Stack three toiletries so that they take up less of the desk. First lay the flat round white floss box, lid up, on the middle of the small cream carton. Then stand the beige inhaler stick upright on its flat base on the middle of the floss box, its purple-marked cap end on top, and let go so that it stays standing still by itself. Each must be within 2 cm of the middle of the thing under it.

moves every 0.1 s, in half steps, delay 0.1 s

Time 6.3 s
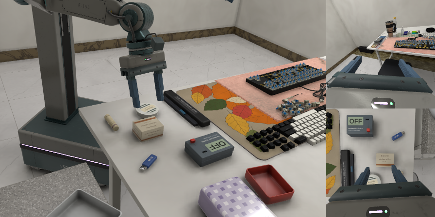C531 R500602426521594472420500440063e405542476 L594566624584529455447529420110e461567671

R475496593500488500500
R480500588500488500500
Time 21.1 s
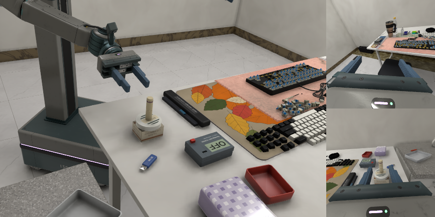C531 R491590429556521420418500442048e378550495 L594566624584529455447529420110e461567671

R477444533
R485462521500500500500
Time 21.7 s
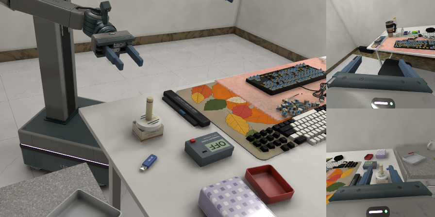C531 R487580435556521420418500442048e370545492 L594566624584529455447529420110e461567671

hold
hold
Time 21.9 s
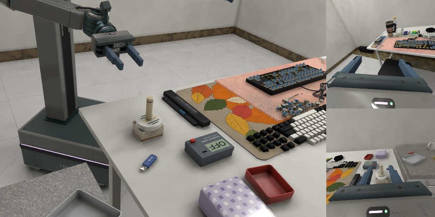C531 R487580435556521420418500442048e370545492 L594566624584529455447529420110e461567671

hold
hold
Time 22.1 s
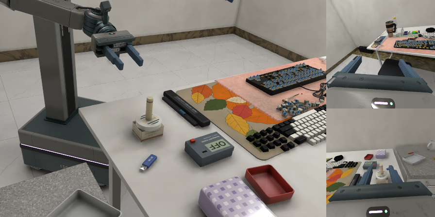C531 R487580435556521420418500442048e370545492 L594566624584529455447529420110e461567671

hold
hold
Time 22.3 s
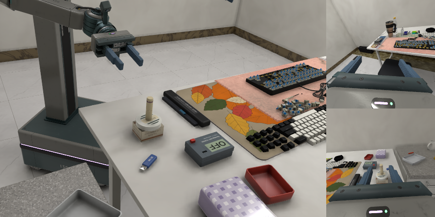C531 R487580435556521420418500442048e370545492 L594566624584529455447529420110e461567671

hold
hold
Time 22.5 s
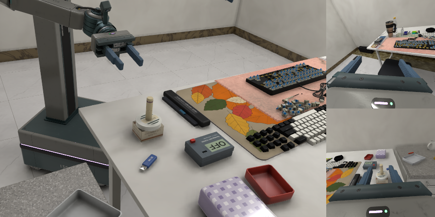C531 R487580435556521420418500442048e370545492 L594566624584529455447529420110e461567671

done
